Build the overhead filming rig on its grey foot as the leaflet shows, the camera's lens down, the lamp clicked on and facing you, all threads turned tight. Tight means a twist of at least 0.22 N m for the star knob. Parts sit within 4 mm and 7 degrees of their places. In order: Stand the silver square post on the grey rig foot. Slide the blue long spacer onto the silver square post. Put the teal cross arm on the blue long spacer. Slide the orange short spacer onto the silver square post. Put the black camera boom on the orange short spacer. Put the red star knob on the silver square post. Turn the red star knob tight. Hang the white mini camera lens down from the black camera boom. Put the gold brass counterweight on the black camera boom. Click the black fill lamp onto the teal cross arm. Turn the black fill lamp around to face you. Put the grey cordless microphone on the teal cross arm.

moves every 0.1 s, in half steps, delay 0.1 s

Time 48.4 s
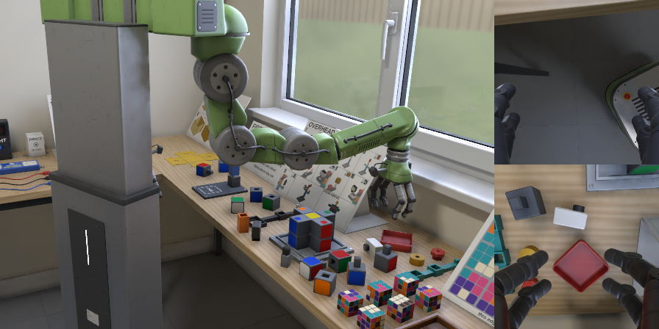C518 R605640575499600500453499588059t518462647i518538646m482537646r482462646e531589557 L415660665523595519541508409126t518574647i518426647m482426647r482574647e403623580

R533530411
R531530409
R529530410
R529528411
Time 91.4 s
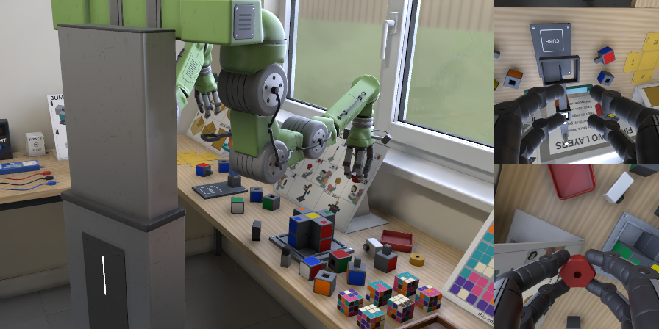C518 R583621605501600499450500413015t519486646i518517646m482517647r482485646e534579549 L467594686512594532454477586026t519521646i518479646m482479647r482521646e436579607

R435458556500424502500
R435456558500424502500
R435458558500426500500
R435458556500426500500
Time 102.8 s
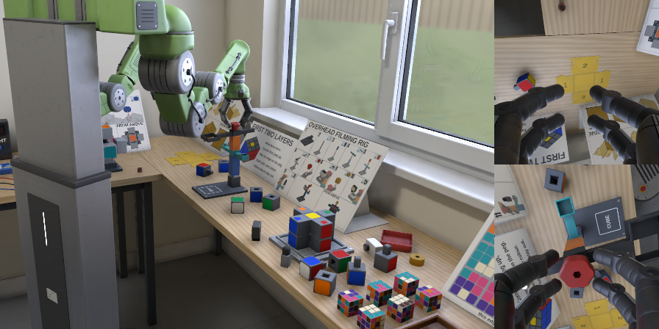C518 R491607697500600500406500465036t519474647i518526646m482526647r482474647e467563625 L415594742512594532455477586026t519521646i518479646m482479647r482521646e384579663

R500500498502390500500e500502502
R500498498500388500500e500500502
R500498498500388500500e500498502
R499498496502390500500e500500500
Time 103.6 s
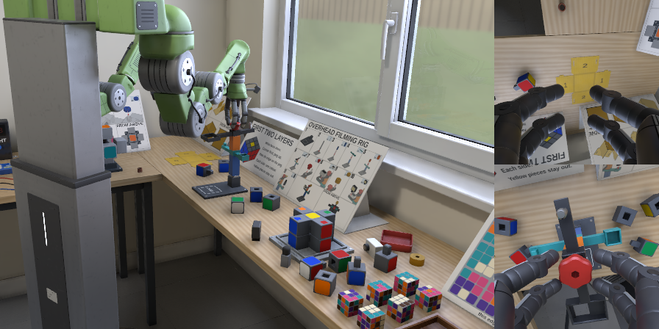C518 R491607697500600500542500409036t519474647i518526646m482526647r482474647e467563625 L415594742512594532455477586026t519521646i518479646m482479647r482521646e384579663

R499500496502388500500e500500500
R499498496500388500500e500498500
R499498496500396500500
R500498498500436500500
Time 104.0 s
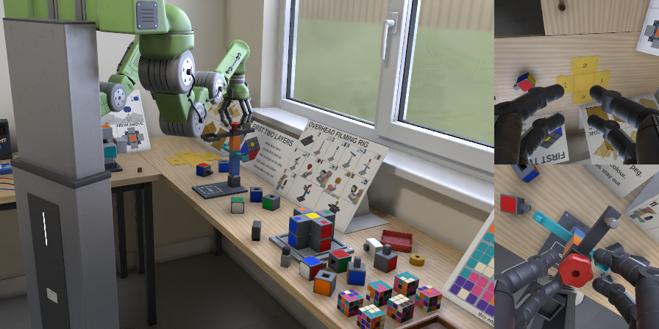C518 R490607697500600500595500468036t519474647i518526646m482526647r482474647e467563625 L415594742512594532455477586026t519521646i518479646m482479647r482521646e384579663

R502498498500476500500
hold
hold
R499500496502504500500t500503500i500498500m500497500r500503500
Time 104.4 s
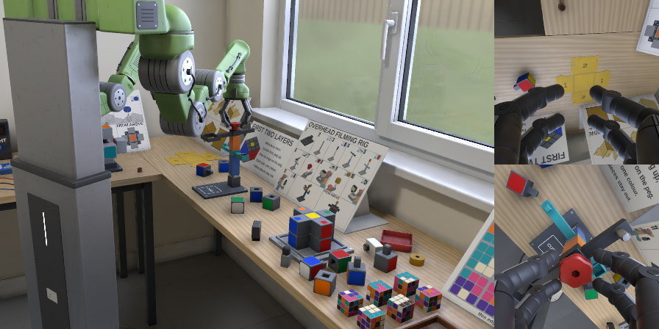C518 R491607697500600500599500487036t519474647i518526646m482526647r482474647e467561625 L415594742512594532455477586026t519521646i518479646m482479647r482521646e384579663

R499502496502506500500t500508500i500492500m500492500r500509500
R499500496500506500500t500503499i500496499m500496499r500504499
R502500498500508500500t500513496i500481494m500481494r500519493
R502500498500510500500t500504500i500497500m500497500r500504500
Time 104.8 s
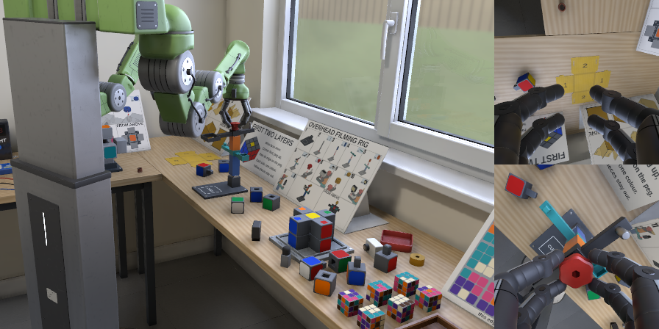C518 R490607697500600500599500484024t519480646i518520646m482520646r482481646e467562625 L415594742512594532455477586026t519521646i518479646m482479647r482521646e384579663

R499500496500518500500t500499502i500504502m500502502r500497502
R499500496500554500500t500508497i500487495m500487495r500514495
R499502496500590500500t500521490i500469484m500470484r500531484
R502498498500606500500t500526486i500464479m500464478r500536478
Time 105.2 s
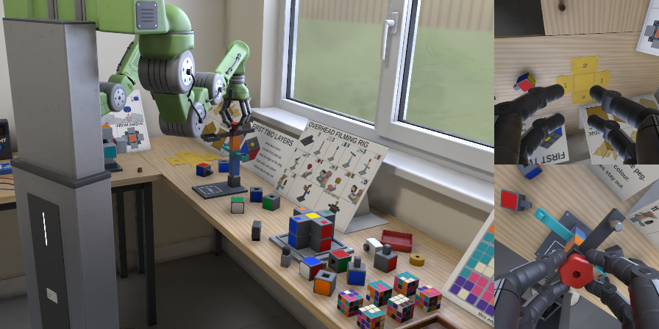C518 R490608697500600500590500456017t519483646i518516645m482515645r482485645e467564625 L415594742512594532455477586026t519521646i518479646m482479647r482521646e384579663

R502496498500610500500t499523488i500468483m500469482r500532481
R502496498500610500500t499521489i500470484m500472484r500530482e504508507
R499496496500610500500i500471485m500473486r500528484e501498504
R499496496500610500500t499520490m500474486e501496504
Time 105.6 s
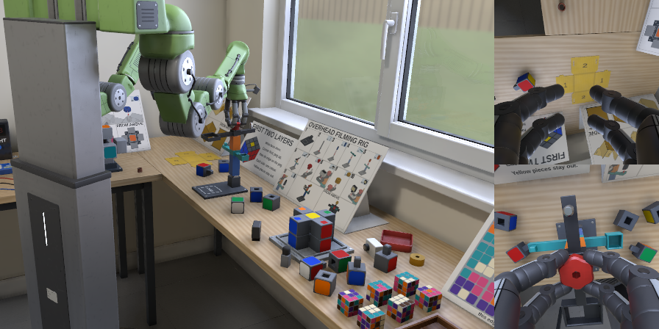C518 R491608697500600500530500405014t520485645i518515644m482513644r482487644e468568626 L415594742512594532455477586026t519521646i518479646m482479647r482521646e384579663

R499496496500610500500i500472485e501496504
R501496496500610500500e503498505
R501496496500610500500e503500505
R499496496500612500500e503498505
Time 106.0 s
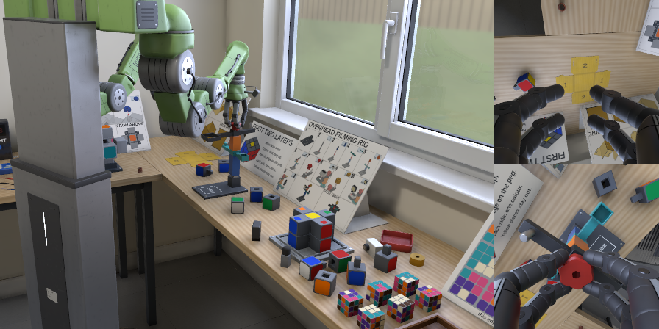C518 R491608697500600500451500413014t520485645i518515644m482513644r482487644e467567626 L415594742512594532455477586026t519521646i518479646m482479647r482521646e384579663

R499496496500612500500e501498504
R499496496500610500500e501496504
R499496496500610500500i500472486m500475487r500527485e503498503
R499496496500610500500e503498505
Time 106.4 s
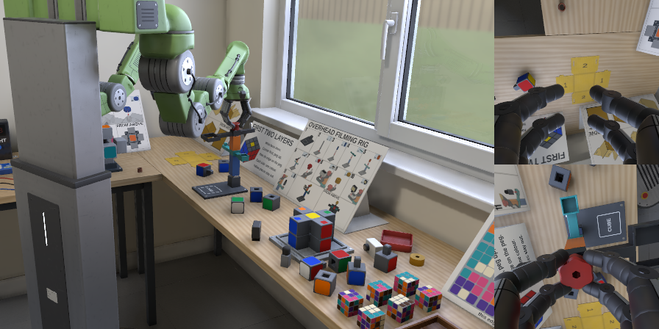C518 R491608697500600500403500476014t520485645i518515645m482513644r482487644e467568626 L415594742512594532455477586026t519521646i518479646m482479647r482521646e384579663

R500496498500610500500e503498505
R502496498500610500500e503496505
R501496496500610500500e503496503
R501496496500610500500e502498502
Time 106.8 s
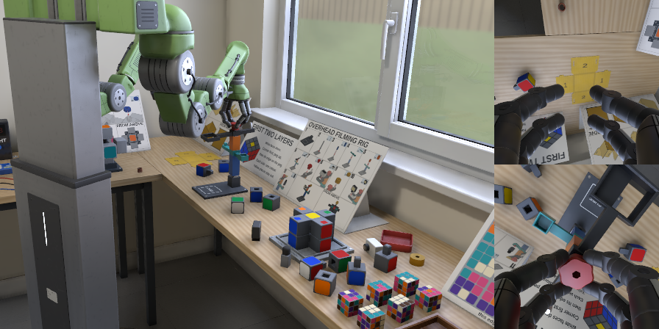C518 R491608697500600500416500554014t520485645i518515645m482513644r482487644e467568626 L415594742512594532455477586026t519521646i518479646m482479647r482521646e384579663

R499496496500610500500e503498503
R499496496500612500500e503498503
R499496496500612500500i501473487m501475488r501527485e503498503
R499496496500610500500e502498502
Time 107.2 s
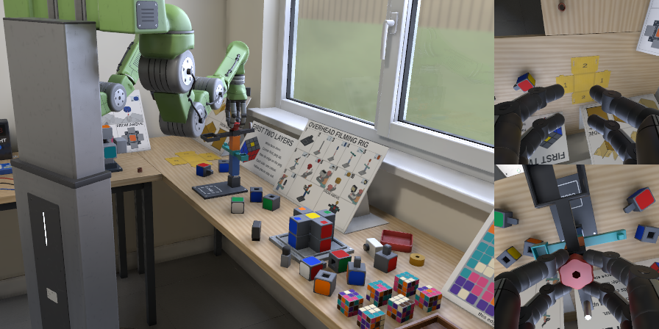C518 R491608697500600500482500598014t520485645i518515645m482513644r482487644e467567626 L415594742512594532455477586026t519521646i518479646m482479647r482521646e384579663

R501496496500610500500e503498503
R501496496500610500500e502500502
R499496496500610500500
R499496496500610500500t498519490i501473487m501476488r501526485
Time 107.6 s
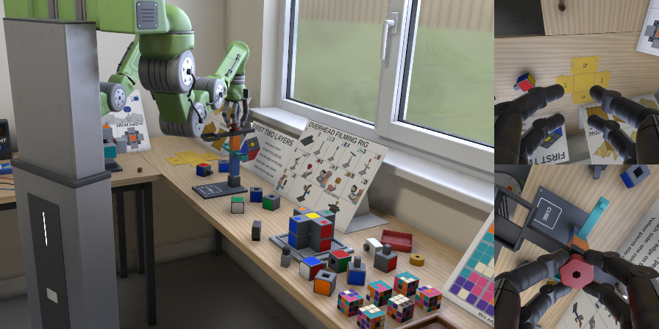C518 R491608697500600500559500581014t520485645i518515645m482513645r482487644e468568626 L415594742512594532455477586026t519521646i518479646m482479647r482521646e384579663

R500496498500604500500
R500496498500566500500
Ri501473487m501475488r501527485
Ri501473486m501475487r501527484
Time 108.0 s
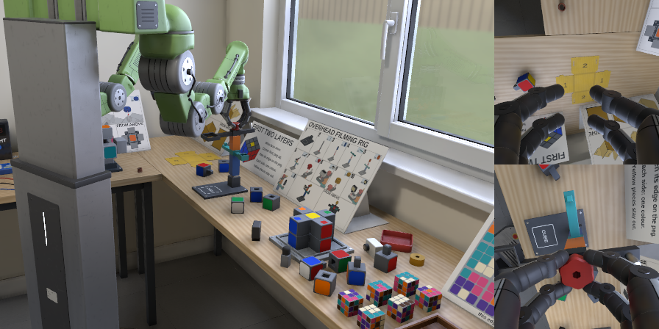C518 R491608697500600500594500534014t519485645i518515645m482514645r482487644e468571628 L415594742512594532455477586026t519521646i518479646m482479647r482521646e384579663

R501496496500500500500
Rt499515493i501479491m501480491r501521489
R499496496500496500500t500505498i500492498m500493498r500507497
R499494496500492500500t500499500i500501500m500501500r500499500
R499494496500488500500t500499500
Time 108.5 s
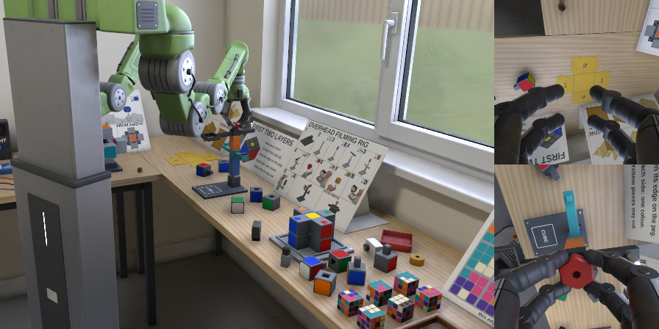C518 R491608697500600500594500535016t519484645i518516645m482514645r482486645e468571628 L415594742512594532455477586026t519521646i518479646m482479647r482521646e384579663

R499494496502478500500t500499500i500501500m500501500r500500499
R499496496500444502500t500498500i500501500m500502500r500499500
R499496496500408502500t500494500i500505500m500507500r500494500
R501498496500392500500t499492500i500507500m500509500r500492500
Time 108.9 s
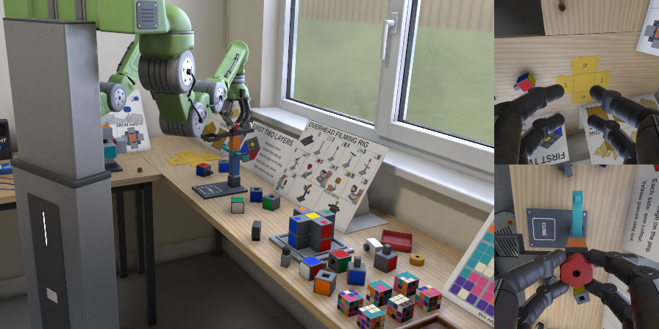C518 R490607697500600500579500562022t519481645i518519646m482517646r482482645e468570627 L415594742512594532455477586026t519521646i518479646m482479647r482521646e384579663

R501500496500390500500t499494501i500507501m500509501r500492501
R500500498500390500500t500498501i500504501m500504501r500495501
R500498498502390500500t500500501r500498501
R499498496502390500500
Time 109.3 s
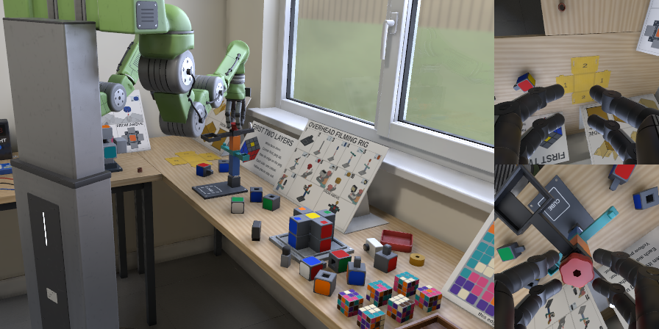C518 R491607697500600500509500600035t519474646i518526647m482526647r482475646e467566626 L415594742512594532455477586026t519521646i518479646m482479647r482521646e384579663

R501498496500388500500e500488500
R501498496500388500500
R499498496500390500500e500498502
R500498498500390500500e500504502
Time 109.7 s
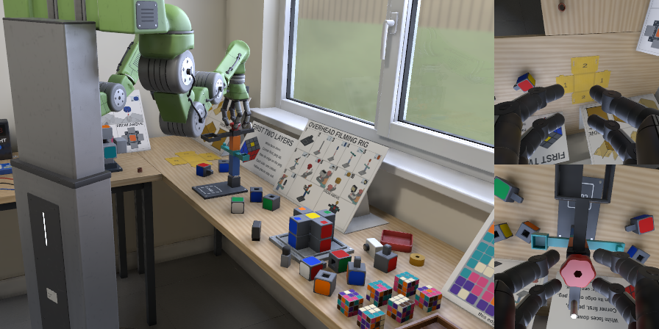C518 R491607697499600500433499574035t518475647i518526647m482526647r482474646e467563625 L415594742512594532455477586026t519521646i518479646m482479647r482521646e384579663

R500500498500388500500e500502502
R500498498502390500500e500498500
R499500496502390500500e500500500
R501498496500388498500e500500502
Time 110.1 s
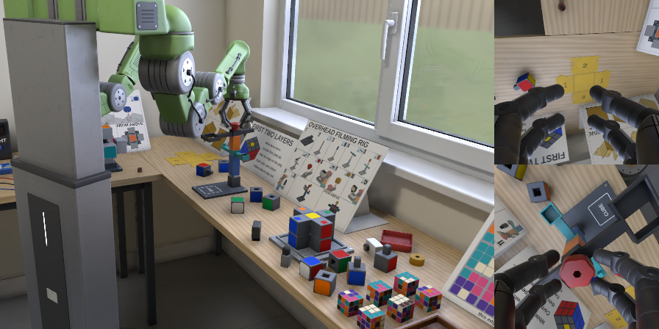C518 R490607697500600501400499501035t518475647i518526647m482526647r482474646e467563625 L415594742512594532455477586026t519521646i518479646m482479647r482521646e384579663

R501498496500388498500e501502504
R500498498500390500500e502502502
R499500496500390500500e502500502
R501498496500388500500e502500500
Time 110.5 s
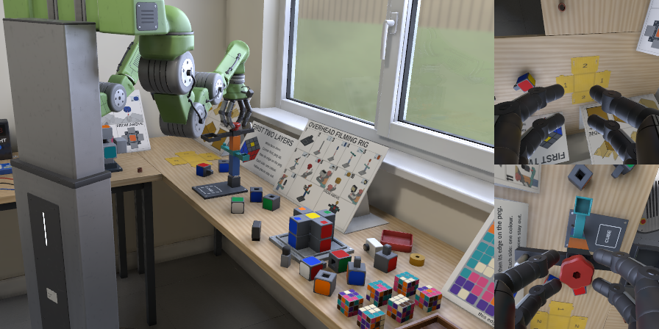C518 R491607697500600500431500428035t518475647i518526647m482526647r482474646e467564626 L415594742512594532455477586026t519521646i518479646m482479647r482521646e384579663

R499498496500388500500e502502502
R500498498502390500500e502500502
R500498498502390500500e502498500
R501498496500388500500e502500502
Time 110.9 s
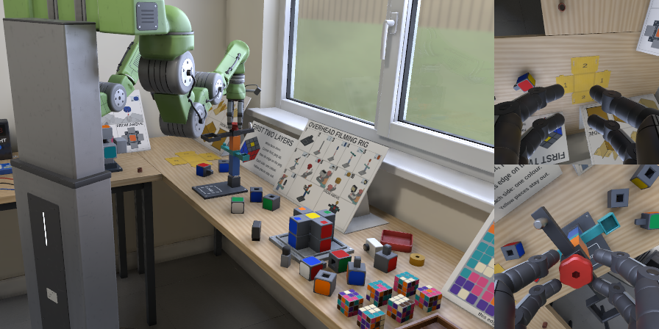C518 R490607697500600500506500400035t518475647i518526647m482526647r482474646e467563625 L415594742512594532455477586026t519521646i518479646m482479647r482521646e384579663

R501500496500388500500e502502502
R500498498500390500500e502504502
R500498498500390500500
R499498496500388500500
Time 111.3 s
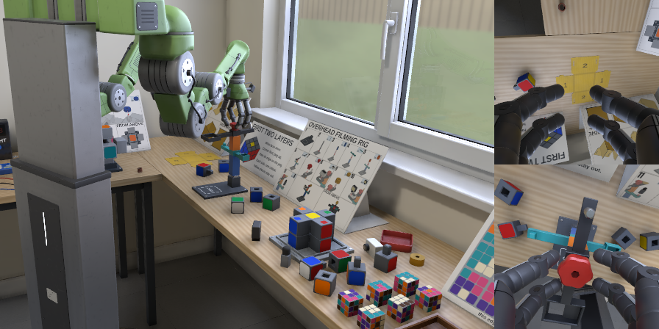C518 R491607697500600500577500437035t518475647i518526647m482526647r482474646e467564625 L415594742512594532455477586026t519521646i518479646m482479647r482521646e384579663

R501498496502396500500
R499498496502436500500
R499498496500476500500
hold
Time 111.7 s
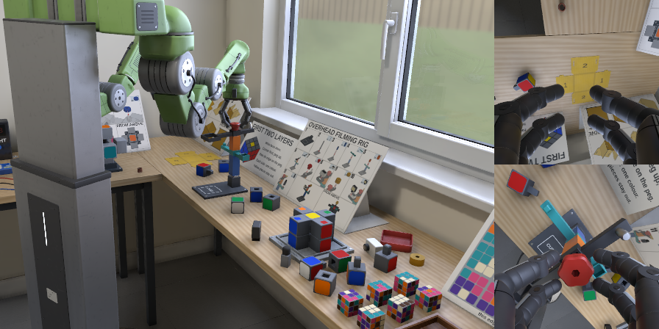C518 R490607697500600500600500491035t518475647i518526647m482526647r482474646e467560624 L415594742512594532455477586026t519521646i518479646m482479647r482521646e384579663

hold
R502500498500504500500t500503500i500497500m500497500r500502500
R502500498500506500500t500505500i500491500m500492500r500508500
R501500496500506500500t500505500i500490500m500495500r500510500
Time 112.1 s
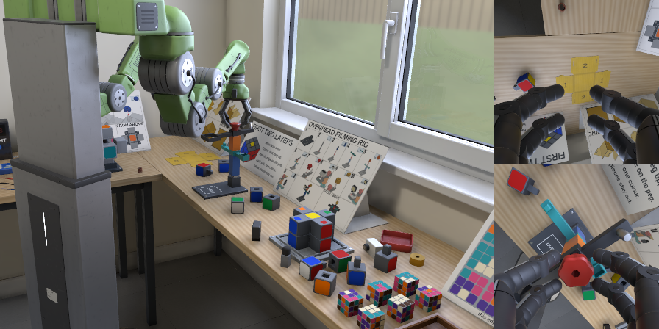C518 R491607697500600500600500491032t518476647i518524647m482524647r482475646e467560625 L415594742512594532455477586026t519521646i518479646m482479647r482521646e384579663

R499500496502508500500t500505500i500495500m500495500r500505500
R499500496502510500500t500505500i500496500m500495500r500504500
R500500498500520500500t500505498i500492497m500493498r500507498
R502500498500554502500t500512494i500480491m500482492r500518492
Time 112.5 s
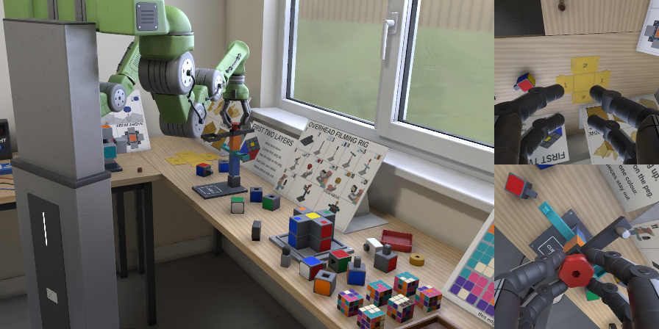C518 R491608697500600500599500484020t518481647i518518647m482517647r482483646e467561624 L415594742512594532455477586026t519521646i518479646m482479647r482521646e384579663

R500500498500590502500t500517492i500473487m500476488r500525488
R501498496500608500500i500475488m500478490r500523489
R499496496500610500500t500518492i500473486m500477488r500525487
R499496496500610500500t499520491i500470484m500475487r500528486
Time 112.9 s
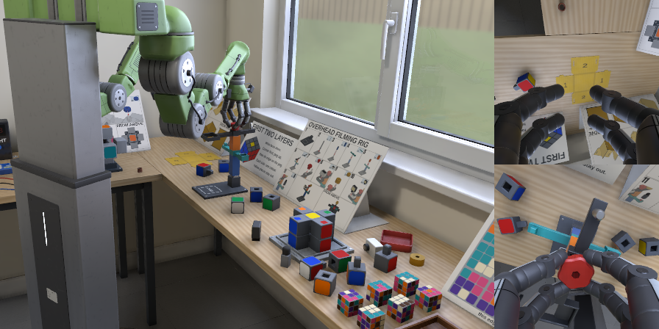C518 R491608697500600500568500427015t519483645i518515645m482513645r482486645e467564625 L415594742512594532455477586026t519521646i518479646m482479647r482521646e384579663

R500496498500610500500t499521490i500469483m500474486r500529484e503510505
R500496498500612500500i500470484r500528485
R499496496500612500500t499519491i500471485m500475487r500526486e503500505
R499496496500612500500m500476488r500525487e503494503
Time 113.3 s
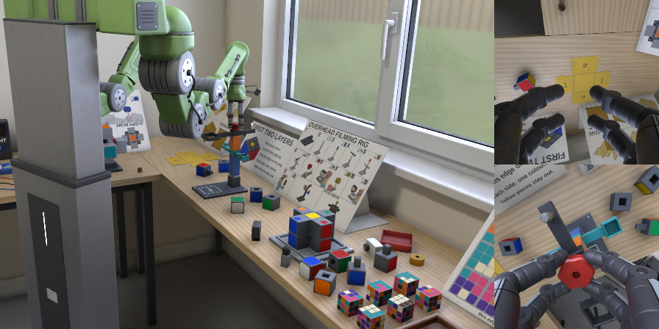C518 R491608697500600500493500400015t519484645i518515645m482513645r482487645e467568626 L415594742512594532455477586026t519521646i518479646m482479647r482521646e384579663

R501496496500610500500e503494503
R501498496500610502500t499518492i500472486m500477489e503498503
R499496496500612502500e503498505
R499496496500612500500e503498505
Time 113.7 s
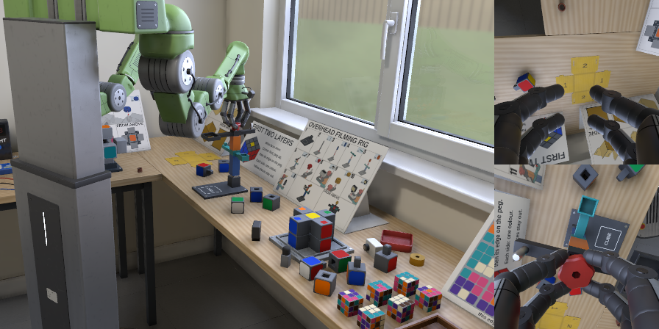C518 R491608697500600500422500437015t519484645i518515645m482513645r482487645e467568626 L415594742512594532455477586026t519521646i518479646m482479647r482521646e384579663

R500496498500612500500i500473486r500524488e501498504
R500496498500612500500e503496503
R501496496500610500500t499517492m500478489e503496503
R501496496500610500500e503498503
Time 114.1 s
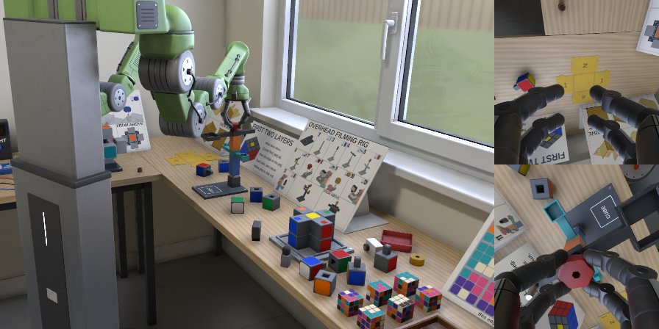C518 R490608697500600500401500514015t519484645i518515645m482513645r482487645e467567626 L415594742512594532455477586026t519521646i518479646m482479647r482521646e384579663

R501496496500612502500e503500503
R499496496500612502500e503498503
R499496496500612500500e500498502
R499496496500612500500e500498502
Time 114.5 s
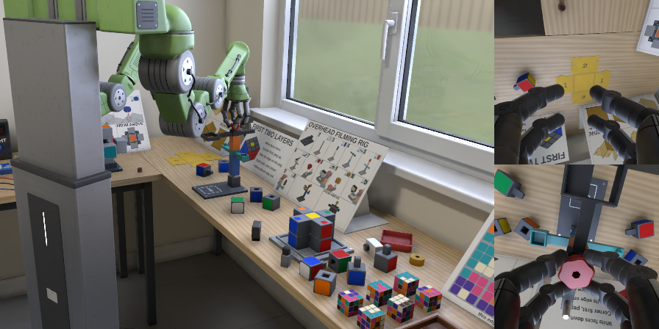C518 R491608697500600500443500582015t519484645i518515645m482513645r482487645e468567626 L415594742512594532455477586026t519521646i518479646m482479647r482521646e384579663

R499496496500612500500e503500503
R501496496500610500500e503498503
R502496498500610500500e503498503
R500496498500612500500e503500503
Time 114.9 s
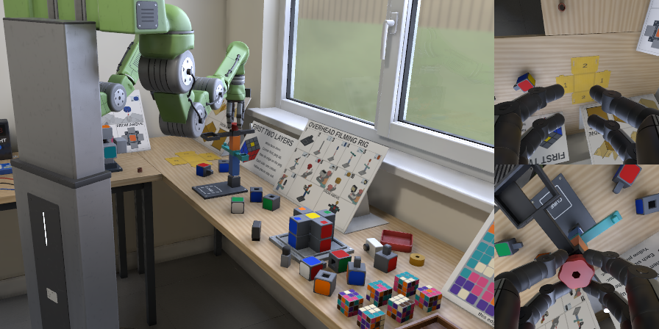C518 R491608697500600500521500598015t519484645i518515645m482513645r482487645e467567626 L415594742512594532455477586026t519521646i518479646m482479647r482521646e384579663

R499496496500612500500
R499496496500610500500
R501496496500604500500
R501496496500566500500
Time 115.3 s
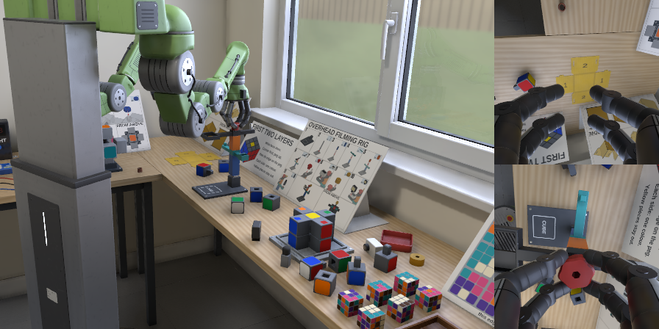C518 R491608697500600500586500551015t519484645i518515645m482513645r482487645e468570627 L415594742512594532455477586026t519521646i518479646m482479647r482521646e384579663

R499496496
Rt499515493i501476488m501482491r501521490
R499496496500500500500t499512495i501481491m501487494r501516493
Ri501480491m501486494r501516493
Rt499509496i501485494m501489496r501513495
R500496498500496500500t500503499i500494499m500496499r500505499
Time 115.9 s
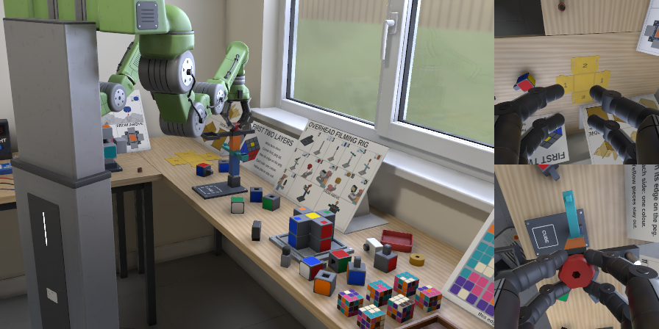C518 R491608697499600500594501533016t519484645i518515646m482514645r482486645e468571628 L415594742512594532455477586026t519521646i518479646m482479647r482521646e384579663

R499496496500492500500t501500500i500501500m500499500r500500499
R499496496502488500500t500499500m500500499r500499500
R499496496502476500500t500499499i500501499m500501499r500499499
R501496496500444500500t499498499i500501499m500502499r500499499
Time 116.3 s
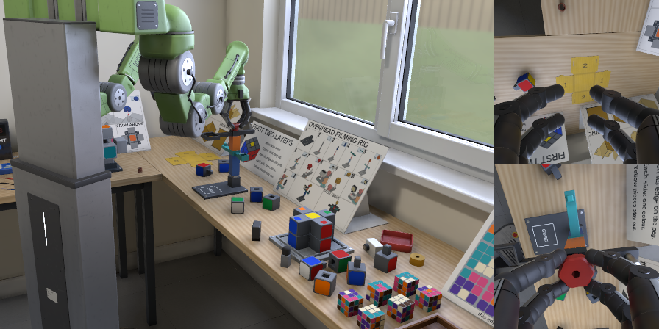C518 R491608697500600500592500538019t519482646i518517646m482515646r482484646e468571627 L415594742512594532455477586026t519521646i518479646m482479647r482521646e384579663

R501496496500410500500t500494500i500506500m500507500r500494500
R499498496500392500500t499492501i500507500m500508501r500492500
R499500496500388500500i500507500r500492501
R500498498500390500500t500498501i500503501m500504502r500496501
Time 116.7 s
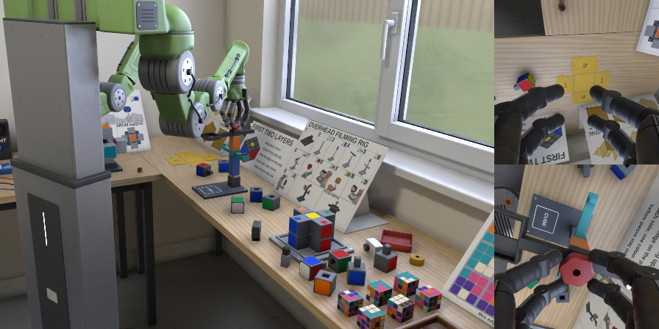C518 R491608697500600500556500583030t519476646i518522646m482521645r482479646e468568627 L415594742512594532455477586026t519521646i518479646m482479647r482521646e384579663

R502498498502390500500m500502501
R500498498502388500500t500501500
R499500496500388500500m500501500e500488500
R499498496500390500500
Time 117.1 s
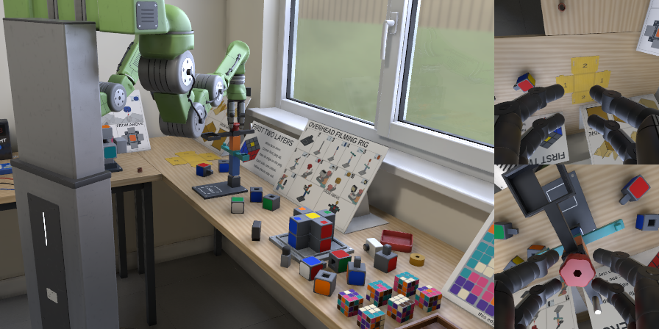C518 R491608697500600501478499597036t519474647i518526647m482525647r482474647e467564625 L415594742512594532455477586026t519521646i518479646m482479647r482521646e384579663

R501498496500390500500e500498500
R501498496500390498500e500504502
R500498498500388500500e501508506 Le503498503
R500498498500388500500
